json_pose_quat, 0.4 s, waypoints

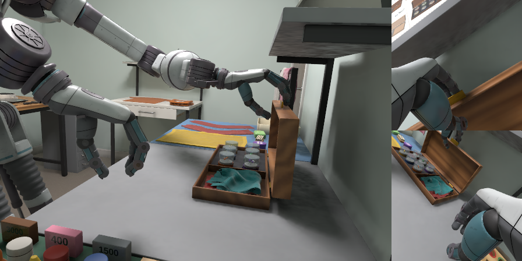R 481 -349 905, 16 6 -98, 94 30 17, 30, tips 22 33 153, 30 83 154, 5 83 154. L 850 -35 1004, 67 -13 -73, -72 13 -69, 45, tips 21 -26 153, 30 -90 155, 6 -91 154. Camera 648 -844 1096, -3 98 -22, 100 5 6
{"right": {"position": [0.481, -0.349, 0.905], "rotation": [0.049, 0.588, 0.804, 0.072], "gripper": 0.030, "thumb": [0.022, 0.033, 0.153], "index": [0.030, 0.083, 0.154], "middle": [0.005, 0.083, 0.154]}, "left": {"position": [0.850, -0.035, 1.004], "rotation": [0.234, -0.594, 0.715, -0.285], "gripper": 0.045, "thumb": [0.021, -0.026, 0.153], "index": [0.030, -0.090, 0.155], "middle": [0.006, -0.091, 0.154]}}

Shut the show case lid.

{"right": {"position": [0.480, -0.349, 0.905], "thumb": [0.021, 0.032, 0.154], "index": [0.030, 0.084, 0.154], "middle": [0.006, 0.083, 0.154]}, "left": {"position": [0.830, -0.031, 1.007], "rotation": [0.218, -0.597, 0.724, -0.267], "gripper": 0.044, "thumb": [0.022, -0.025, 0.153], "index": [0.030, -0.089, 0.155]}}
